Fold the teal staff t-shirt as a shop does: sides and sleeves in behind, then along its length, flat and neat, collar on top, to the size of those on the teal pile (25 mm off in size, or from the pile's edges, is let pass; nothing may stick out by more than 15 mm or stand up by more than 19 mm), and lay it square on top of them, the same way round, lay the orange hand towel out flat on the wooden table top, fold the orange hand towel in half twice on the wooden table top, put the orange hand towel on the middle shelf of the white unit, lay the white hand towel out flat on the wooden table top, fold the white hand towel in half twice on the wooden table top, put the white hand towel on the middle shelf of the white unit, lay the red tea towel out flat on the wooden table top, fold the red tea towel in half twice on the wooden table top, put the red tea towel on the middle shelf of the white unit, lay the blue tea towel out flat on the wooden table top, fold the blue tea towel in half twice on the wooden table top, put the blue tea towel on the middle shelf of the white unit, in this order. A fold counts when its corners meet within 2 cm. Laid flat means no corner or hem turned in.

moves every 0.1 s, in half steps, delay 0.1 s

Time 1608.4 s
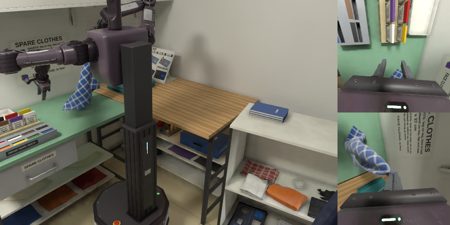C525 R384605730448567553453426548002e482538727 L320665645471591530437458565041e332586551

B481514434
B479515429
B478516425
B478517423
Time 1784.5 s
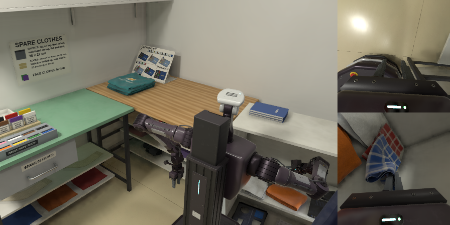C525 R703782639453553571493418557005e695733527 L525817626500600500562500578041e470695619

R472444535525484492500
R465446533524486494500
R461446532523488496500
R461446529523490496500
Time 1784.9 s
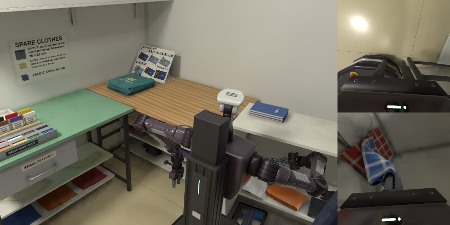C525 R697772646449544574485411542005e695732530 L524817626500600500562500578041e470695619

R463446525524490497500
R475442517523492499500
R486438505521494500500
R495428497521494503500
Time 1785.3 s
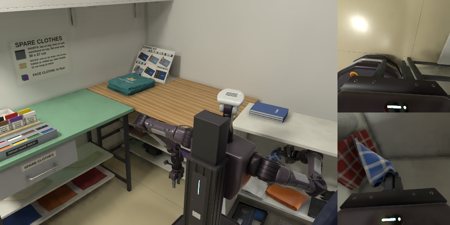C525 R691759651444532577480405525005e694733529 L524817626500600500562500578041e470695619

R498426494518496505500
R500436494515498505500
R503456492511498503500
R518468481508498503500
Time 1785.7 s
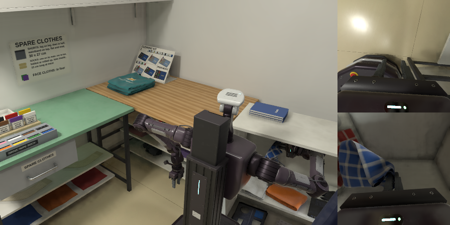C525 R690745649441520579483402512005e695732527 L524817626500600500562500578041e470695619

R536474471
R552482459503500503500
R560486453
R557492455503500503500
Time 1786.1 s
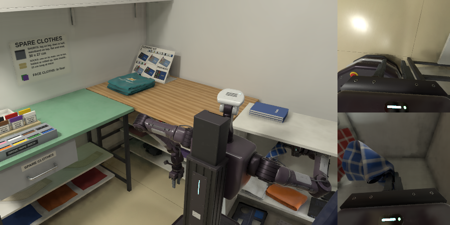C525 R699741643441517579484402510005e697728523 L524817626500600500562500578041e470695619

R543494467
R522498483
R506498495
hold
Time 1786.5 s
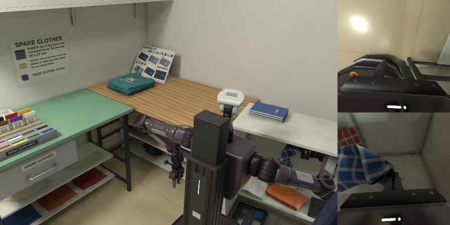C525 R707740637441516579485401509005e698725522 L525817626500600500562500578041e470695619

hold
hold
hold
hold
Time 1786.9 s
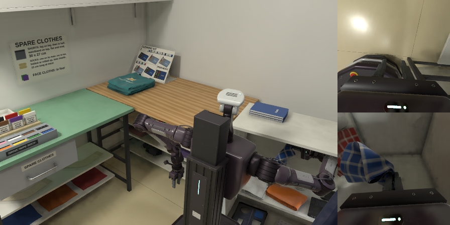C525 R707740637441516579485402509005e698725522 L525817626500600500562500578041e470695619

R497498500
hold
hold
hold
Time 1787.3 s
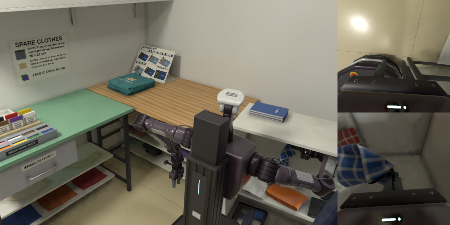C525 R707740637441516579485402509005e698725522 L525817626500600500562500578041e470695619

hold
hold
hold
hold
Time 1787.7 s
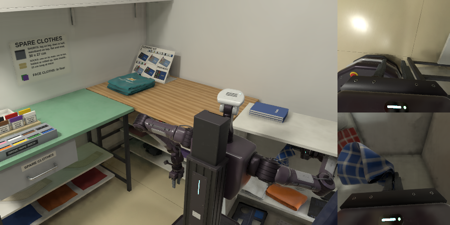C525 R707740637441516579485402509005e698725522 L525817626500600500562500578041e470695619

hold
hold
B495501500
B487503500
